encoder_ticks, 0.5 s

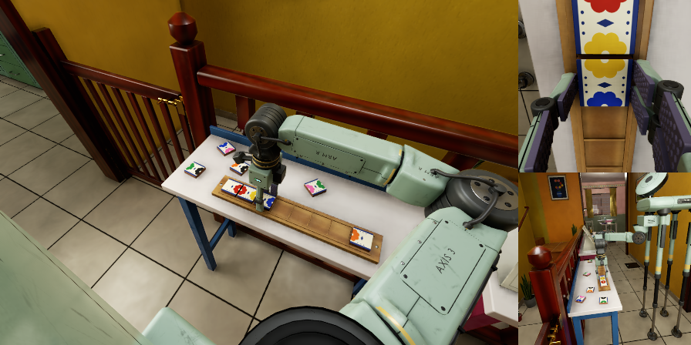R joints 26 90 -87 122 -89 92 0, 567 232 35, 1 0 -100, 100 9 1, 52. Torso joints 571. Base. Camera 223 41 574, 57 35 -74, 52 -85 0
2349,3075,1053,3433,1038,3098,2049,52,571,0,0,2048

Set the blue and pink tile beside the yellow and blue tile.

2348,3079,1061,3430,1047,3102,2048,60,571,0,0,2048
